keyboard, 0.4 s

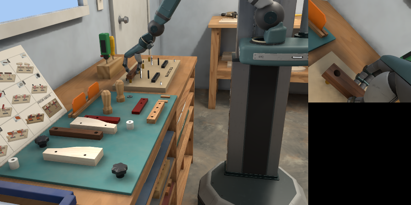R -115 420 1383, -1 100 3, -97 -2 22, 20, tips 15 29 124, 24 63 125, 7 64 125. Base. Camera 1284, -1 39 92, 100 3 0

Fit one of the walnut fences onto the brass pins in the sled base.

> d1 f8 x15
